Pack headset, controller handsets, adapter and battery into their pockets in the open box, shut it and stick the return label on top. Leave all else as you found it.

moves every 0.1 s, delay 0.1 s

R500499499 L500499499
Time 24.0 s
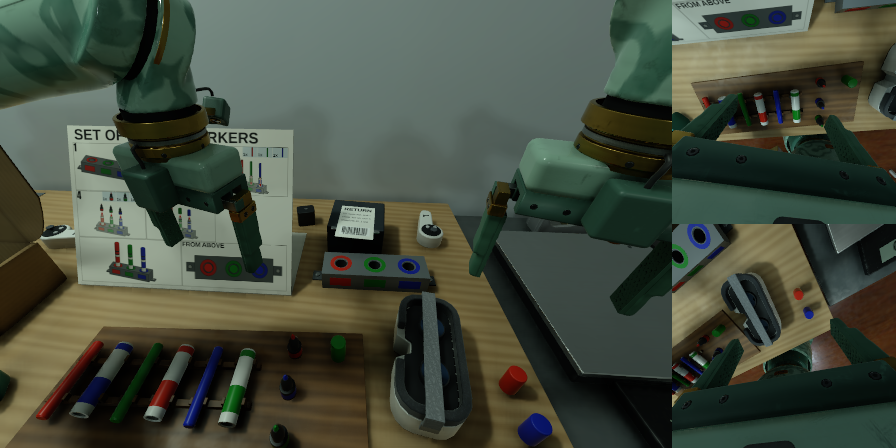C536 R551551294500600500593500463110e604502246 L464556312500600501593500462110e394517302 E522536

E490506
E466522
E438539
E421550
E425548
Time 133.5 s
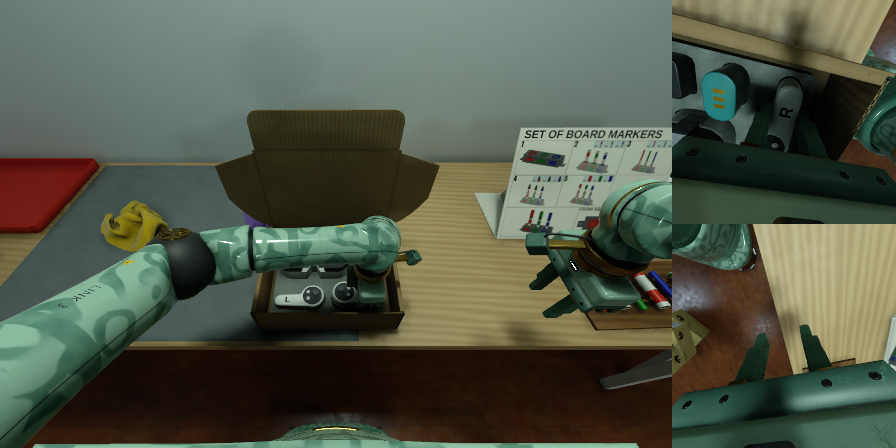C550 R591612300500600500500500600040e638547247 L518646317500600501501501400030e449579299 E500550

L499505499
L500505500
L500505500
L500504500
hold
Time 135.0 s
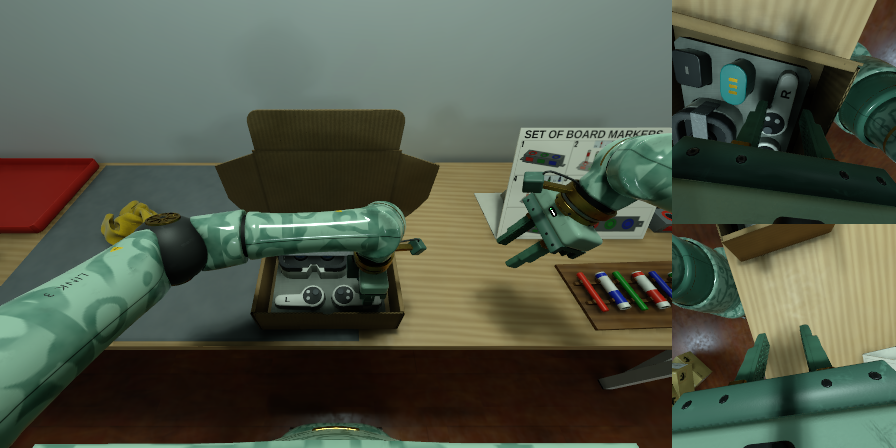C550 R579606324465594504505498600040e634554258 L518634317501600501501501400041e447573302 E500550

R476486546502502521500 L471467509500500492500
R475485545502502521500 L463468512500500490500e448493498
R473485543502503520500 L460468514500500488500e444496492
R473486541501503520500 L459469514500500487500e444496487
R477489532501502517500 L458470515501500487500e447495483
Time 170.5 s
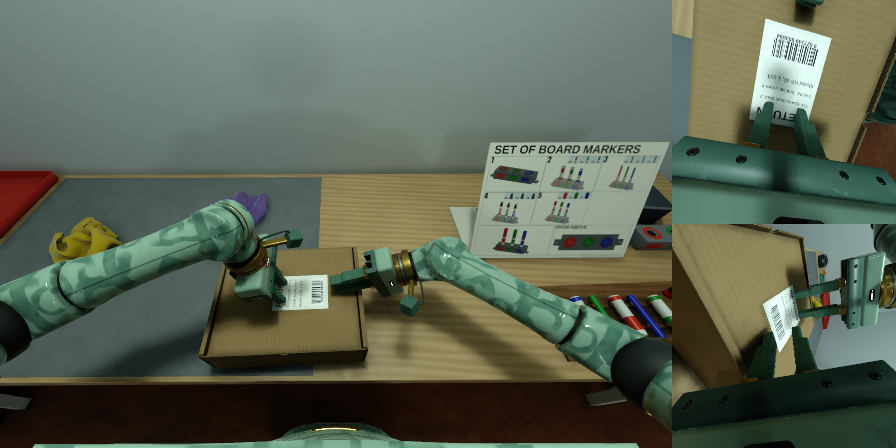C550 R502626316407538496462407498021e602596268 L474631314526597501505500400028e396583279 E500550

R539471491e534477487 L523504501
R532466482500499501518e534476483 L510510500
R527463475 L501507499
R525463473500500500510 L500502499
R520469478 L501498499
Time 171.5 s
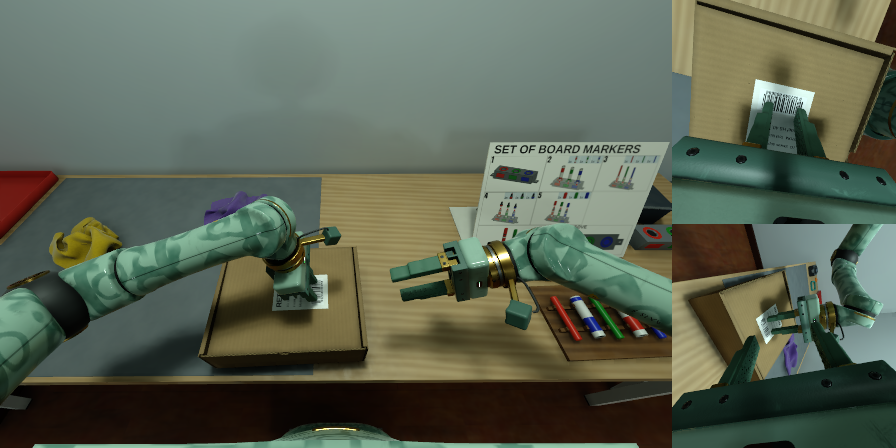C550 R526601301408538496462407498067e628574254 L490631315526597501504500400028e408585286 E500550

R499499499 L502507499
L500501499
L499493499
L498482498499500500506
L494472495
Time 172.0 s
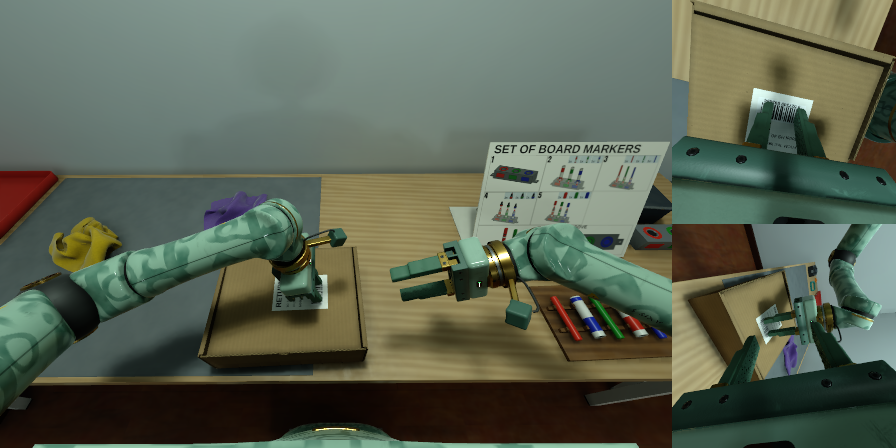C550 R526601301407538495462407498067e628574254 L491631315526597501504500400029e411587286 E500550

L489468490500500500513
L482468484
L476469479500500500513
L473470476
L474471477499500500506
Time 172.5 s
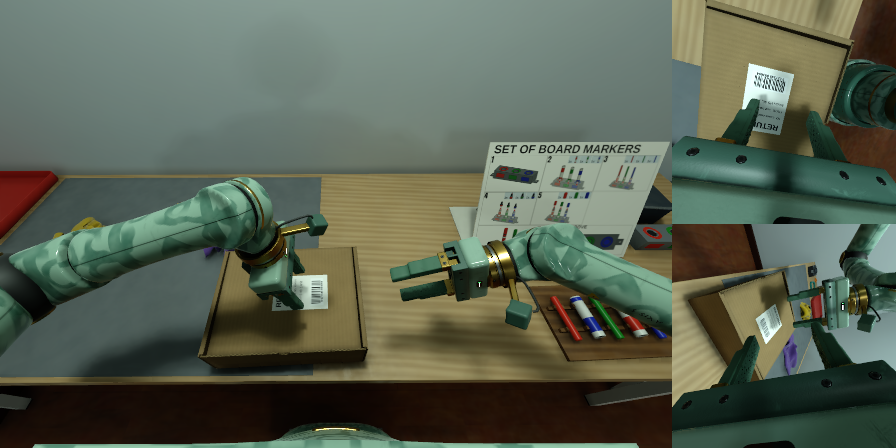C550 R526601301407538495462407498067e628574254 L483614307526596502505501400060e402577288 E500550

L479477481
L485484486
L492492493e493496496
L497497498
hold
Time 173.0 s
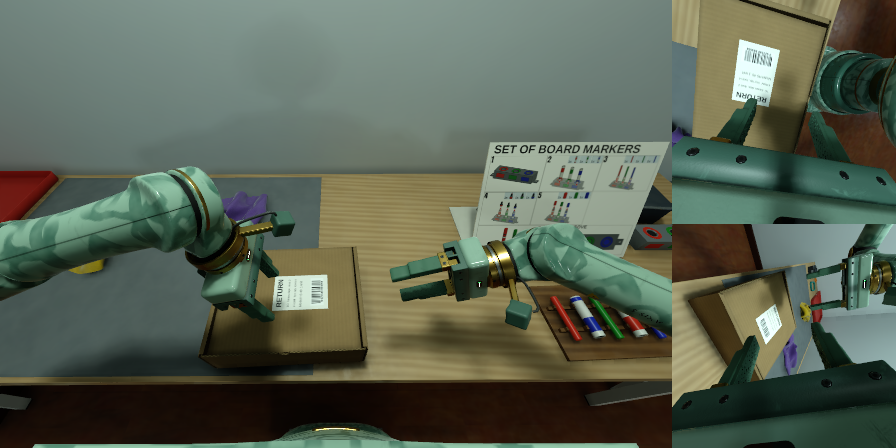C550 R526601301407538495462407498067e628574254 L475605300526596502505500400066e391569285 E500550

hold
L500500499
hold
hold
hold
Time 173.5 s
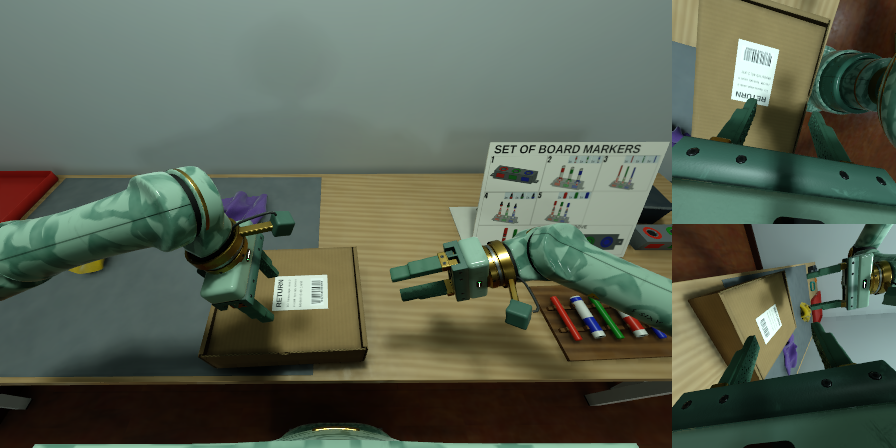C550 R526601301407538495462407498067e628574254 L475605300526596501505500400066e391569285 E500550

hold
hold
hold
hold
hold
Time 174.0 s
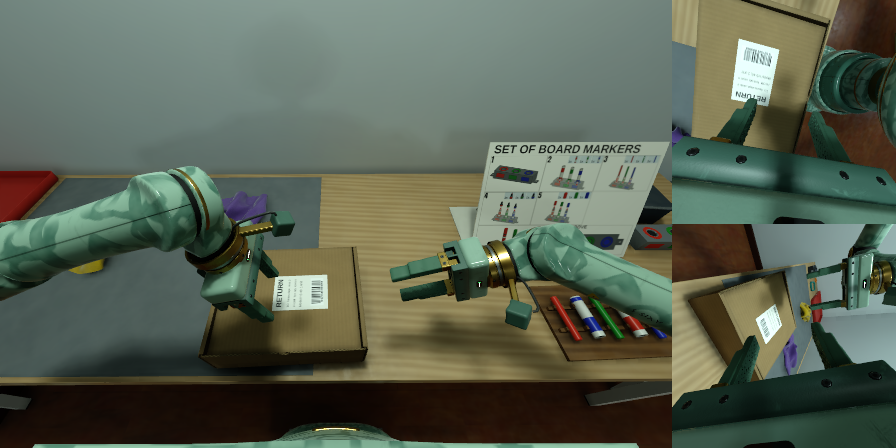C550 R526601301407538495462407498067e628574254 L475605300526596501505500400066e391569285 E500550

done
